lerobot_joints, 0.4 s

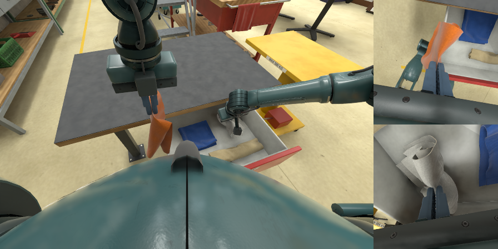R joints 88 36 -120 102 -128 63 -111, 501 -197 718, 39 -15 -91, -20 95 -25, 3. L joints 144 21 -125 121 -47 66 88, 324 83 979, -2 7 -100, 26 -96 -7, 3. Torso joints 306. Base. Head 0 54. Camera 102 0 1224, 58 0 -81, 0 -100 0
{"right_j1.pos": 87.9, "right_j2.pos": 36.2, "right_j3.pos": -120.5, "right_j4.pos": 102.4, "right_j5.pos": -127.6, "right_j6.pos": 62.9, "right_j7.pos": -111.3, "right_grip.pos": 3, "left_j1.pos": 144.3, "left_j2.pos": 20.8, "left_j3.pos": -124.7, "left_j4.pos": 120.6, "left_j5.pos": -47.2, "left_j6.pos": 66.0, "left_j7.pos": 87.9, "left_grip.pos": 2, "t1.pos": 306.1, "forward.pos": 0.0, "left.pos": 0.0, "turn_left.pos": 0.0, "pan.pos": 0.1, "tilt.pos": 54.4}

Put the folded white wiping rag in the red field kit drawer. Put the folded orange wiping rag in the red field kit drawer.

{"right_j1.pos": 82.8, "right_j2.pos": 30.3, "right_j3.pos": -120.8, "right_j4.pos": 99.1, "right_j5.pos": -131.3, "right_j6.pos": 63.2, "right_j7.pos": -105.8, "right_grip.pos": 5, "left_j1.pos": 144.3, "left_j2.pos": 20.8, "left_j3.pos": -124.7, "left_j4.pos": 120.7, "left_j5.pos": -47.2, "left_j6.pos": 65.9, "left_j7.pos": 88.0, "left_grip.pos": 2, "t1.pos": 306.4, "forward.pos": -0.1, "left.pos": -0.1, "turn_left.pos": 0.0, "pan.pos": 0.1, "tilt.pos": 54.4}
